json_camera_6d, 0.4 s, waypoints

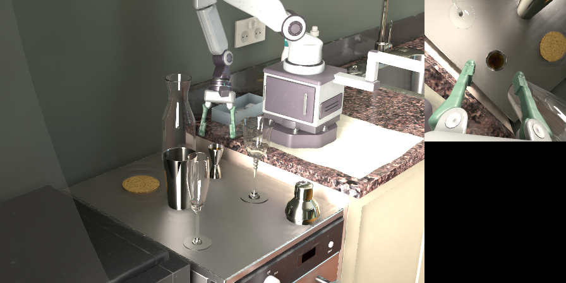R 15 -27 2009, -7 100 0, -99 -7 14, 75. Camera 899, 1 -92 -40
{"arm": {"position": [0.015, -0.027, 2.009], "rotation": [-0.140, -0.012, -0.990, -0.988, -0.070, 0.140], "gripper": 0.075}}

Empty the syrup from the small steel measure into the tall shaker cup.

{"arm": {"position": [0.015, -0.020, 2.009], "rotation": [-0.140, -0.012, -0.990, -0.988, -0.070, 0.140], "gripper": 0.075}}
